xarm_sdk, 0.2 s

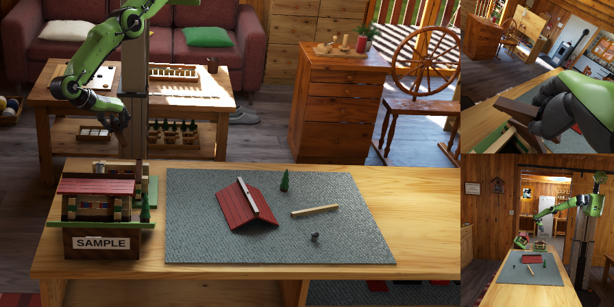R -137 -548 233, 18 19 -96, 91 33 24, 14, tips 15 32 124, 24 60 125, 6 61 125, -10 43 56. Base. Camera 12 -2124 1036, 12 87 -49, 99 -9 8
arm.set_servo_cartesian([-137.1, -548.3, 232.6, 166.0, -6.7, 111.8])
arm.set_gripper_position(120)
arm.move_thumb(14.7, 32.1, 124.3)
arm.move_index(24.1, 60.4, 125.0)
arm.move_middle(6.2, 60.9, 125.0)
arm.move_ring(-9.9, 42.7, 55.9)
base.move(0.0, 0.0, 0.0)

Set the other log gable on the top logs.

arm.set_servo_cartesian([-160.2, -553.6, 211.2, 173.2, -8.9, 102.3])
arm.set_gripper_position(0)
arm.move_thumb(15.6, 44.7, 120.0)
arm.move_index(22.9, 53.7, 122.7)
arm.move_middle(5.8, 54.6, 122.4)
arm.move_ring(-9.9, 42.8, 55.8)
base.move(-0.1, 0.0, 0.0)
